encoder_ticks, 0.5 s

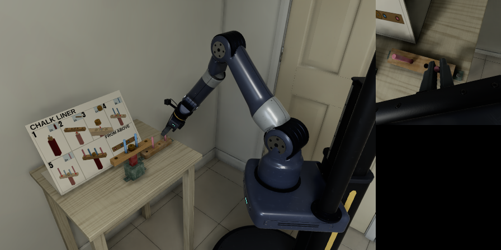R joints 43 53 89 72 22 80, 524 -327 69, 59 -7 -80, -13 -99 -1, 9. Torso joints 513. Base. Camera 333 759 813, 6 -84 -54, -100 -7 0
2538,2648,3065,2866,2293,2957,9,513,0,0,2048

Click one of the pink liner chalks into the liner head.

2514,2510,3111,2676,2336,3160,0,513,0,0,2048
